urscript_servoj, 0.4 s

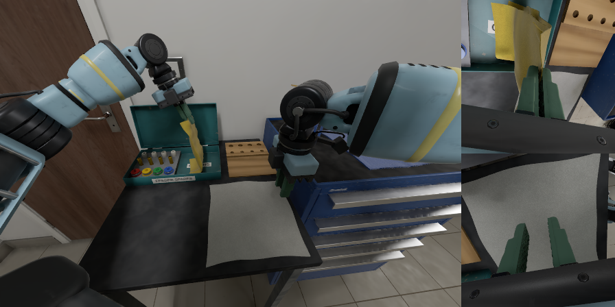R joints 142 11 -101 86 -69 85 -43, 505 -1 125, 1 0 -100, -90 -43 -1, 24. L joints 131 46 -77 67 103 -96 50, 627 330 203, 15 -31 -94, 40 -85 35, 2. Torso joints 359. Base. Head 20 36. Camera 213 30 417, 76 28 -58, 34 -94 0
servoj([2.4823, 0.1879, -1.7640, 1.5025, -1.1964, 1.4806, -0.7573]) # right
rq_move(199) # right
servoj([2.2921, 0.8038, -1.3487, 1.1656, 1.7926, -1.6823, 0.8758]) # left
rq_move(249) # left
set_torso([0.359])
set_base([0.000, 0.000, 0.0000])
set_head([0.3509, 0.6198])

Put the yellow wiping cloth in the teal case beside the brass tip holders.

servoj([2.2480, 0.7694, -1.3511, 1.1738, 1.7733, -1.6296, 0.9017]) # left
rq_move(255) # left
set_base([0.000, 0.000, 0.0004])
